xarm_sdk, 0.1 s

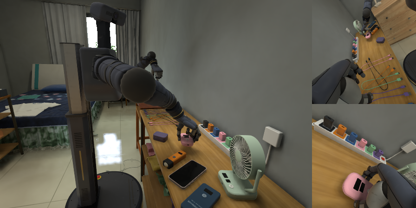R 447 -305 66, -1 0 -100, 97 -24 -1, 54, tips 15 10 124, 24 79 125, 6 79 125, -10 43 56, -22 42 51. L 400 269 274, 0 0 -100, -29 96 0, 28, tips 15 -17 124, 15 -76 125, 7 -43 74, -10 -40 66, -21 -39 60. Base. Camera 139 -950 442, 21 94 -28, 98 -21 3
right.set_servo_cartesian([447.4, -305.5, 66.3, -179.5, 0.0, 75.8])
right.set_gripper_position(478)
right.move_thumb(14.8, 10.0, 124.3)
right.move_index(24.0, 78.7, 125.1)
right.move_middle(6.0, 79.1, 125.0)
right.move_ring(-10.1, 42.6, 55.9)
right.move_little(-22.1, 41.8, 51.0)
left.set_servo_cartesian([399.9, 269.2, 273.7, 179.9, 0.1, -163.1])
left.set_gripper_position(245)
left.move_thumb(15.2, -17.1, 124.1)
left.move_index(14.9, -76.1, 125.4)
left.move_middle(6.5, -43.4, 73.7)
left.move_ring(-9.9, -40.5, 66.2)
left.move_little(-21.1, -39.1, 59.7)
base.move(0.0, 0.0, 0.0)

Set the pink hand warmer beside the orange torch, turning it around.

right.set_servo_cartesian([440.5, -305.0, 66.2, -179.5, -0.5, 85.3])
right.set_gripper_position(347)
right.move_thumb(16.4, 43.0, 117.4)
right.move_index(22.8, 61.1, 122.0)
right.move_middle(5.5, 62.4, 120.8)
right.move_ring(-10.6, 42.1, 56.3)
right.move_little(-21.7, 41.9, 51.2)
left.set_servo_cartesian([399.7, 269.5, 273.8, 179.9, 0.1, -163.1])
left.set_gripper_position(246)
left.move_thumb(15.0, -17.1, 124.2)
left.move_index(14.9, -75.8, 125.3)
left.move_middle(6.5, -43.4, 73.8)
left.move_ring(-10.0, -40.7, 65.8)
left.move_little(-20.8, -39.1, 59.8)
